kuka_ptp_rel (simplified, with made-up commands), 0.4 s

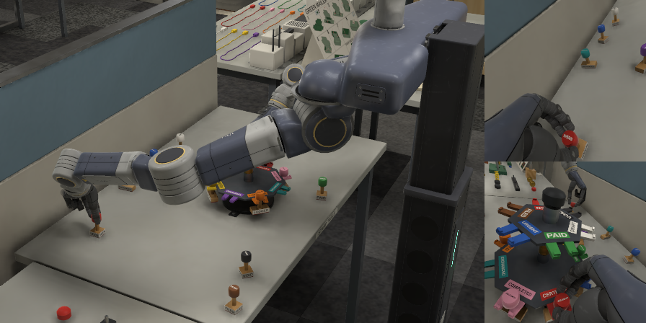R joints 77 70 -107 103 102 -49 -25, 383 -171 86, -26 26 -93, 67 74 2, 17, tips 15 30 124, 23 62 125, 6 62 125, -10 43 55, -22 42 51. L joints 38 73 -93 38 120 -56 -51, 638 255 58, -14 -16 -98, -76 64 0, 19, tips 15 -29 125, 24 -64 126, 6 -64 125, -10 -41 66, -21 -39 60. Torso joints 598. Base. Camera -366 1414 1005, 41 -78 -47, -89 -46 1

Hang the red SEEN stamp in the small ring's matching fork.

R: PTP_REL {A1 -0.35, A2 -0.48, A3 -0.49, A4 -0.09, A5 -0.71, A6 0.58, A7 0.33}
R: GRIP(2.5)
L: GRIP(3.0)
L: SET_thumb({thumb_x 0.6, thumb_y -6.4, thumb_z -2.4})
L: SET_index({index_x -0.6, index_y 3.5, index_z -1.1})
L: SET_middle({middle_x 0.0, middle_y 1.9, middle_z -1.0})
L: SET_ring({ring_x 0.0, ring_y 0.0, ring_z -1.0})
